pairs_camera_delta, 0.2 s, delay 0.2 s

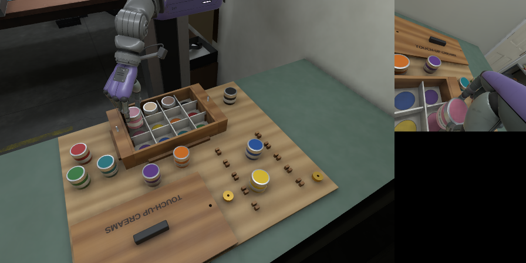R -188 -56 658, 0 66 75, -32 71 -63, 20, tips 14 18 122, 15 75 123, 7 32 70, -8 28 65, -16 31 57. Base. Camera 1384, 0 -66 -75

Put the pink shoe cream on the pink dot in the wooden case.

position x=+1 y=+19 z=+22 grip=-15 thumb thumb_x=+1 thumb_y=+14 thumb_z=-3 index index_x=+1 index_y=-14 index_z=-2 middle middle_x=+0 middle_y=+0 middle_z=+1 ring ring_x=+0 ring_y=+0 ring_z=-1 little little_x=+1 little_y=+0 little_z=+1 | base forward=+0 left=+0 turn_left=+0.0
